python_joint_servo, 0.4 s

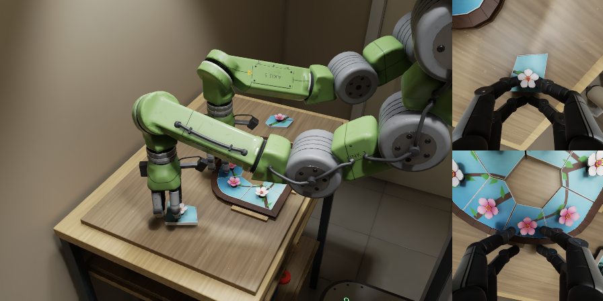R joints -33 18 30 56 132 131 57, 510 78 893, 1 -1 -100, -32 95 -1, 38, tips 18 -27 147, 18 27 147, -18 23 146, -18 -23 146. L joints 10 6 37 64 128 137 57, 538 278 889, 0 0 -100, -49 87 0, 16, tips 19 16 146, 18 -16 145, -18 -6 143, -18 8 143. Torso joints 763. Base. Camera 112 830 1566, 36 -71 -60, -90 -44 -2
right.servo_j([-0.577, 0.320, 0.527, 0.972, 2.295, 2.289, 0.989])
right.gripper.move(0.038)
right.move_thumb(0.018, -0.027, 0.147)
right.move_index(0.018, 0.027, 0.147)
right.move_middle(-0.018, 0.023, 0.146)
right.move_ring(-0.018, -0.023, 0.146)
left.servo_j([0.173, 0.113, 0.642, 1.122, 2.235, 2.394, 1.000])
left.gripper.move(0.016)
left.move_thumb(0.019, 0.016, 0.146)
left.move_index(0.018, -0.016, 0.145)
left.move_middle(-0.018, -0.006, 0.143)
left.move_ring(-0.018, 0.008, 0.143)
torso.move(0.763)
base.move(0.000, 0.000, 0.000)

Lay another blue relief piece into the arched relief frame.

right.servo_j([-0.558, 0.264, 0.629, 1.002, 2.199, 2.428, 0.948])
right.gripper.move(0.031)
right.move_thumb(0.018, -0.024, 0.146)
right.move_index(0.018, 0.024, 0.147)
right.move_middle(-0.018, 0.024, 0.146)
right.move_ring(-0.018, -0.024, 0.147)
left.servo_j([0.145, 0.036, 0.792, 1.117, 2.138, 2.526, 0.779])
left.gripper.move(0.001)
left.move_thumb(0.019, 0.007, 0.143)
left.move_index(0.018, -0.003, 0.141)
left.move_middle(-0.018, -0.001, 0.141)
left.move_ring(-0.018, 0.003, 0.141)
